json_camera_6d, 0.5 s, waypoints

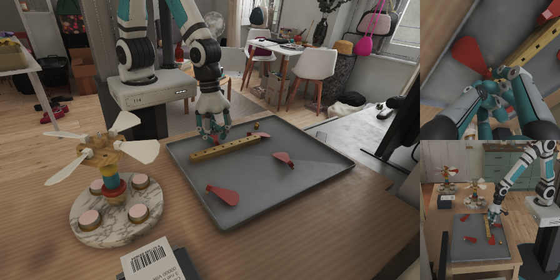R 22 -8 704, 14 91 39, 29 34 -90, 25, tips 0 29 98, 19 -6 146, 5 -15 115, -4 -17 114, -19 -6 147. Base. Camera 431, 3 -83 -56
{"arm": {"position": [0.022, -0.008, 0.704], "rotation": [0.946, -0.241, 0.217, 0.291, 0.338, -0.895], "gripper": 0.025, "thumb": [0.000, 0.029, 0.098], "index": [0.019, -0.006, 0.146], "middle": [0.005, -0.015, 0.115], "ring": [-0.004, -0.017, 0.114], "little": [-0.019, -0.006, 0.147]}, "base": [0.000, 0.000, 0.000]}

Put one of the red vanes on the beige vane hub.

{"arm": {"position": [0.022, 0.004, 0.712], "rotation": [0.946, -0.239, 0.219, 0.292, 0.337, -0.895], "gripper": 0.031, "thumb": [0.000, 0.028, 0.100], "index": [0.020, -0.007, 0.146], "middle": [-0.012, -0.017, 0.095], "ring": [0.013, -0.018, 0.095], "little": [-0.020, -0.007, 0.147]}, "base": [0.000, 0.000, 0.000]}
